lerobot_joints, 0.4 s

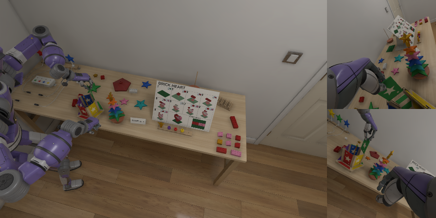R joints 121 74 -101 123 89 -47 -2, 444 -199 972, 0 0 -100, 64 77 0, 12, tips 15 34 124, 24 61 125, 6 60 125, -10 40 66. L joints 128 49 -111 136 46 -84 105, 456 144 973, 7 1 -100, -98 -20 -8, 0, tips 15 -40 124, 24 -54 125, 7 -53 125, -10 -43 56. Torso joints 429. Base. Camera 621 -831 1909, 21 55 -80, 94 -34 2
{"right_j1.pos": 121.2, "right_j2.pos": 74.2, "right_j3.pos": -100.7, "right_j4.pos": 123.0, "right_j5.pos": 89.0, "right_j6.pos": -47.2, "right_j7.pos": -2.2, "right_grip.pos": 12, "right_thumb_x.pos": 15.2, "right_thumb_y.pos": 33.6, "right_thumb_z.pos": 124.3, "right_index_x.pos": 24.0, "right_index_y.pos": 60.6, "right_index_z.pos": 125.4, "right_middle_x.pos": 6.4, "right_middle_y.pos": 60.4, "right_middle_z.pos": 125.2, "right_ring_x.pos": -9.9, "right_ring_y.pos": 40.2, "right_ring_z.pos": 65.7, "left_j1.pos": 128.4, "left_j2.pos": 49.4, "left_j3.pos": -110.9, "left_j4.pos": 136.2, "left_j5.pos": 45.9, "left_j6.pos": -84.3, "left_j7.pos": 104.7, "left_grip.pos": 0, "left_thumb_x.pos": 14.9, "left_thumb_y.pos": -39.7, "left_thumb_z.pos": 124.3, "left_index_x.pos": 23.9, "left_index_y.pos": -54.2, "left_index_z.pos": 125.0, "left_middle_x.pos": 7.3, "left_middle_y.pos": -52.5, "left_middle_z.pos": 125.2, "left_ring_x.pos": -9.8, "left_ring_y.pos": -43.1, "left_ring_z.pos": 56.0, "t1.pos": 428.5, "forward.pos": 0.0, "left.pos": 0.0, "turn_left.pos": 0.0}

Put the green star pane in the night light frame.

{"right_j1.pos": 121.2, "right_j2.pos": 74.2, "right_j3.pos": -100.7, "right_j4.pos": 123.0, "right_j5.pos": 89.0, "right_j6.pos": -47.2, "right_j7.pos": -2.2, "right_grip.pos": 13, "right_thumb_x.pos": 15.2, "right_thumb_y.pos": 33.4, "right_thumb_z.pos": 124.4, "right_index_x.pos": 24.0, "right_index_y.pos": 60.6, "right_index_z.pos": 125.4, "right_middle_x.pos": 6.3, "right_middle_y.pos": 60.7, "right_middle_z.pos": 125.6, "right_ring_x.pos": -9.9, "right_ring_y.pos": 41.0, "right_ring_z.pos": 65.0, "left_j1.pos": 127.0, "left_j2.pos": 49.2, "left_j3.pos": -111.5, "left_j4.pos": 135.9, "left_j5.pos": 44.1, "left_j6.pos": -84.0, "left_j7.pos": 105.2, "left_grip.pos": 0, "left_thumb_x.pos": 14.8, "left_thumb_y.pos": -50.6, "left_thumb_z.pos": 120.4, "left_index_x.pos": 22.9, "left_index_y.pos": -50.5, "left_index_z.pos": 123.9, "left_middle_x.pos": 5.7, "left_middle_y.pos": -45.8, "left_middle_z.pos": 121.6, "left_ring_x.pos": -9.8, "left_ring_y.pos": -43.2, "left_ring_z.pos": 56.0, "t1.pos": 428.5, "forward.pos": -0.1, "left.pos": 0.2, "turn_left.pos": 0.0}
